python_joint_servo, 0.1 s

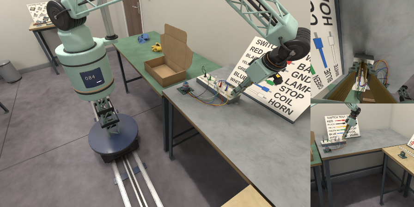R joints -40 71 55 17 74 -148, 681 666 70, -43 2 -90, 0 -100 -2, 8. Torso joints 272. Base. Camera 1082 -14 613, -68 31 -67, 47 88 -6
arm.servo_j([-0.692, 1.239, 0.966, 0.304, 1.288, -2.592])
arm.gripper.move(0.008)
torso.move(0.272)
base.move(0.000, 0.000, 0.000)

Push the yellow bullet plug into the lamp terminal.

arm.servo_j([-0.692, 1.240, 0.965, 0.304, 1.288, -2.592])
arm.gripper.move(0.019)
